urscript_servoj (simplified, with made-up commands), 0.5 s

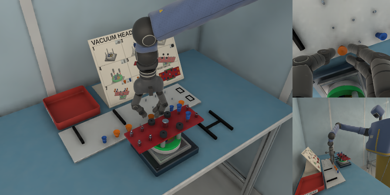R joints 109 22 -124 98 -64 14 -90, 788 -107 56, -2 -5 -100, -29 -96 5, 25, tips 0 -24 177, 15 22 178, -15 23 178. Torso joints 662. Base. Camera 101 261 755, 70 -35 -63, -45 -89 0
servoj([1.9069, 0.3795, -2.1680, 1.7018, -1.1253, 0.2506, -1.5732])
rq_move(214)
set_thumb([0.000, -0.024, 0.177])
set_index([0.015, 0.022, 0.178])
set_middle([-0.015, 0.023, 0.178])
set_torso([0.662])
set_base([0.000, 0.000, 0.0000])

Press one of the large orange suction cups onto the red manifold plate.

servoj([1.8951, 0.3716, -2.1872, 1.6972, -1.1010, 0.2392, -1.5690])
rq_move(232)
set_thumb([0.000, -0.020, 0.176])
set_index([0.015, 0.015, 0.178])
set_middle([-0.015, 0.019, 0.177])
set_base([0.000, 0.000, -0.0001])
